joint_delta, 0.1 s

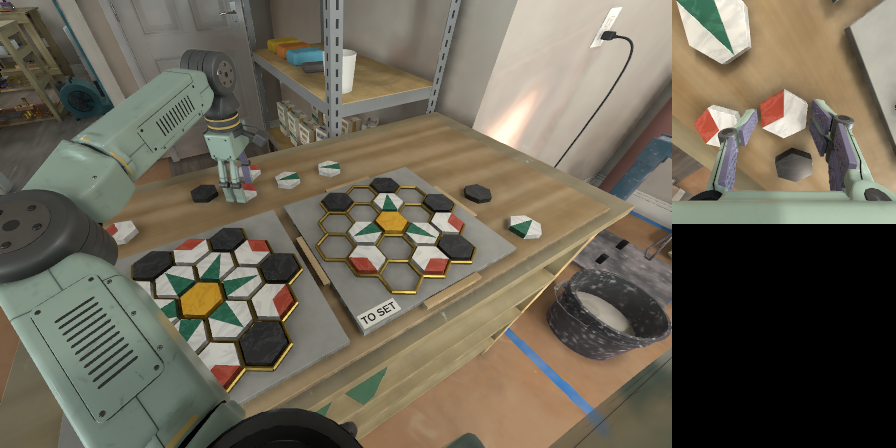R joints -32 105 82 75 77 102 78, 811 -70 37, 0 0 -100, -84 55 0, 68. Torso joints 592. Base. Head -26 43. Camera 230 -36 418, 65 -32 -69, -44 -90 0

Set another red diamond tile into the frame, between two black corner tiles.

R500500500499500500500487 B500500500 E501500
